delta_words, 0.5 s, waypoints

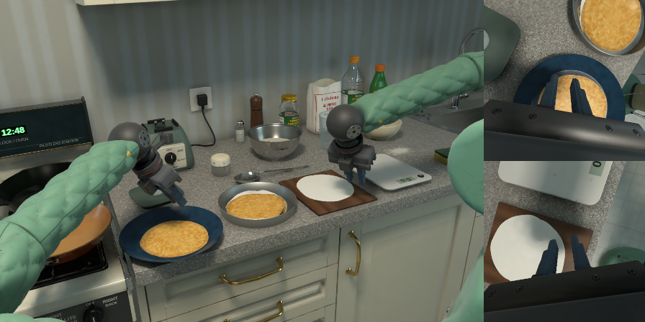R 289 502 1041, 27 89 37, 80 0 -60, 23. L -180 486 925, 36 87 34, 71 -2 -70, 22. Base. Camera 561, -2 39 92, 100 4 0

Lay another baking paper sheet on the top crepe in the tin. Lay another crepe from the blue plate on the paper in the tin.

R left 17 near 10 L left 58 down 17 near 18 cw 8 B499500500
